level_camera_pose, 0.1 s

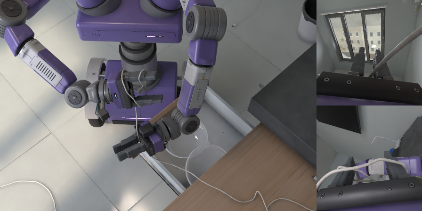R -34 976 611, 97 -24 -7, 19 89 -42, 66. L -145 1149 496, -88 0 -47, 45 -27 -85, 22. Camera 1410, -2 87 49, 100 3 0
R491744403597476493519589458066 L464787374412500453545473415022

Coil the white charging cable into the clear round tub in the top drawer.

R491744403597478492522598502066
